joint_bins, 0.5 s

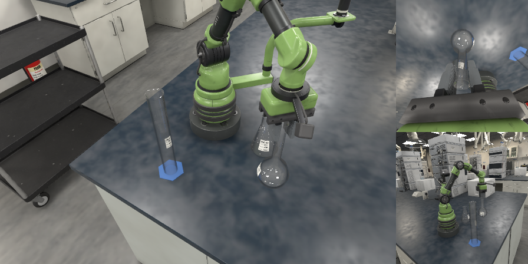R joints -13 26 96 -18 68 -5, 312 74 1031, 0 0 -100, 0 -100 0, 25. Camera 695 -164 1446, -71 10 -69, 20 98 -7

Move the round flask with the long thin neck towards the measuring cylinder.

139 122 138 130 123 118 1
